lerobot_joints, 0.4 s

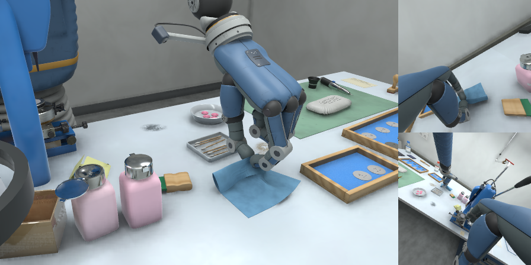R joints 152 5 55 141 81 50 -49, 416 -11 254, 0 0 -100, 100 0 0, 154, tips 26 -17 196, 37 167 199, 7 168 200, -22 168 194. L joints 107 -3 -7 62 3 -4 8, 948 303 35, 7 1 -100, -99 -13 -7, 0, tips 30 -63 175, 33 -88 178, 11 -72 101, -19 -69 90. Torso joints 277. Camera 1313 -66 346, -74 50 -44, 55 84 3
{"right_j1.pos": 152.3, "right_j2.pos": 4.6, "right_j3.pos": 54.8, "right_j4.pos": 140.8, "right_j5.pos": 81.2, "right_j6.pos": 50.3, "right_j7.pos": -48.6, "right_grip.pos": 100, "right_thumb_x.pos": 26.3, "right_thumb_y.pos": -17.3, "right_thumb_z.pos": 196.4, "right_index_x.pos": 37.1, "right_index_y.pos": 167.0, "right_index_z.pos": 198.5, "right_middle_x.pos": 7.0, "right_middle_y.pos": 167.8, "right_middle_z.pos": 199.6, "right_ring_x.pos": -22.1, "right_ring_y.pos": 168.4, "right_ring_z.pos": 193.7, "left_j1.pos": 107.4, "left_j2.pos": -2.8, "left_j3.pos": -7.3, "left_j4.pos": 62.2, "left_j5.pos": 3.1, "left_j6.pos": -4.1, "left_j7.pos": 8.0, "left_grip.pos": 0, "left_thumb_x.pos": 30.2, "left_thumb_y.pos": -63.4, "left_thumb_z.pos": 175.2, "left_index_x.pos": 33.3, "left_index_y.pos": -88.1, "left_index_z.pos": 177.6, "left_middle_x.pos": 11.3, "left_middle_y.pos": -71.8, "left_middle_z.pos": 101.5, "left_ring_x.pos": -18.6, "left_ring_y.pos": -68.9, "left_ring_z.pos": 90.4, "t1.pos": 277.0}

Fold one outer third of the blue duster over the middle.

{"right_j1.pos": 152.3, "right_j2.pos": 4.6, "right_j3.pos": 54.8, "right_j4.pos": 140.8, "right_j5.pos": 81.2, "right_j6.pos": 50.3, "right_j7.pos": -48.6, "right_grip.pos": 100, "right_thumb_x.pos": 26.3, "right_thumb_y.pos": -17.3, "right_thumb_z.pos": 196.4, "right_index_x.pos": 37.1, "right_index_y.pos": 167.0, "right_index_z.pos": 198.5, "right_middle_x.pos": 7.0, "right_middle_y.pos": 167.8, "right_middle_z.pos": 199.6, "right_ring_x.pos": -22.1, "right_ring_y.pos": 168.4, "right_ring_z.pos": 193.7, "left_j1.pos": 108.0, "left_j2.pos": -2.6, "left_j3.pos": -6.5, "left_j4.pos": 66.0, "left_j5.pos": 3.0, "left_j6.pos": -3.7, "left_j7.pos": 7.6, "left_grip.pos": 0, "left_thumb_x.pos": 31.2, "left_thumb_y.pos": -72.4, "left_thumb_z.pos": 171.2, "left_index_x.pos": 35.3, "left_index_y.pos": -79.9, "left_index_z.pos": 173.1, "left_middle_x.pos": 11.3, "left_middle_y.pos": -71.8, "left_middle_z.pos": 101.7, "left_ring_x.pos": -18.5, "left_ring_y.pos": -68.7, "left_ring_z.pos": 90.6, "t1.pos": 277.0}
